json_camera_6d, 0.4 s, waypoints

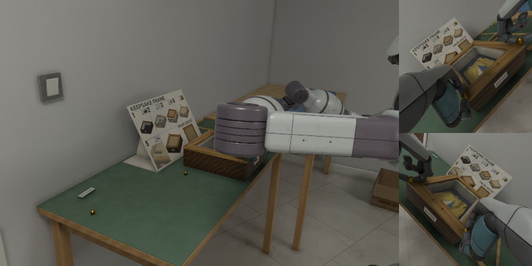R 298 26 1520, -4 94 33, -97 -11 20, 3, tips 24 41 133, 27 72 135, 9 56 79. L 178 109 1317, -5 93 36, 72 29 -63, 1, tips 24 -42 132, 27 -71 134, 9 -56 79. Base. Camera 637, 3 -94 -34
{"right": {"position": [0.298, 0.026, 1.520], "rotation": [-0.230, 0.318, -0.920, -0.972, -0.112, 0.205], "gripper": 0.003, "thumb": [0.024, 0.041, 0.133], "index": [0.027, 0.072, 0.135], "middle": [0.009, 0.056, 0.079]}, "left": {"position": [0.178, 0.109, 1.317], "rotation": [0.690, -0.230, 0.686, 0.722, 0.287, -0.629], "gripper": 0.001, "thumb": [0.024, -0.042, 0.132], "index": [0.027, -0.071, 0.134], "middle": [0.009, -0.056, 0.079]}, "base": [0.000, 0.000, 0.000]}

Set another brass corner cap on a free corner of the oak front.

{"right": {"position": [0.297, 0.029, 1.522], "rotation": [-0.234, 0.316, -0.919, -0.972, -0.107, 0.211], "gripper": 0.000, "thumb": [0.025, 0.045, 0.132], "index": [0.027, 0.068, 0.133], "middle": [0.009, 0.056, 0.079]}, "left": {"position": [0.178, 0.118, 1.320], "rotation": [0.690, -0.225, 0.689, 0.723, 0.278, -0.633], "gripper": 0.000, "thumb": [0.026, -0.055, 0.127], "index": [0.029, -0.059, 0.129], "middle": [0.009, -0.056, 0.079]}, "base": [0.000, 0.000, 0.000]}
